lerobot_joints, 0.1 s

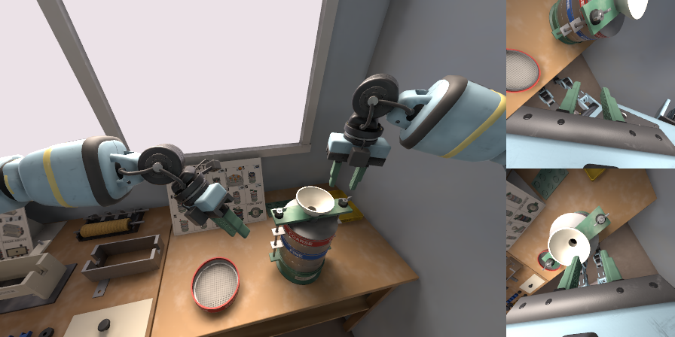R joints 110 43 -85 98 -80 102 -109, 456 -224 408, 0 0 -100, -25 -97 0, 38. L joints 104 43 -92 117 -64 55 35, 352 37 354, -15 -63 -76, -49 -62 61, 38. Torso joints 513. Base. Camera 107 0 695, 82 1 -57, 1 -100 0
{"right_j1.pos": 109.9, "right_j2.pos": 43.1, "right_j3.pos": -84.6, "right_j4.pos": 98.3, "right_j5.pos": -79.7, "right_j6.pos": 101.7, "right_j7.pos": -108.8, "right_grip.pos": 34, "left_j1.pos": 103.6, "left_j2.pos": 42.8, "left_j3.pos": -92.4, "left_j4.pos": 117.4, "left_j5.pos": -63.8, "left_j6.pos": 54.8, "left_j7.pos": 34.5, "left_grip.pos": 35, "t1.pos": 512.6, "forward.pos": 0.0, "left.pos": 0.0, "turn_left.pos": 0.0}

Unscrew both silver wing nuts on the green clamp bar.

{"right_j1.pos": 106.8, "right_j2.pos": 44.9, "right_j3.pos": -86.6, "right_j4.pos": 94.7, "right_j5.pos": -83.7, "right_j6.pos": 98.3, "right_j7.pos": -108.5, "right_grip.pos": 34, "left_j1.pos": 107.2, "left_j2.pos": 33.7, "left_j3.pos": -94.0, "left_j4.pos": 110.5, "left_j5.pos": -65.9, "left_j6.pos": 60.5, "left_j7.pos": 35.2, "left_grip.pos": 35, "t1.pos": 513.1, "forward.pos": -0.1, "left.pos": 0.2, "turn_left.pos": 0.0}
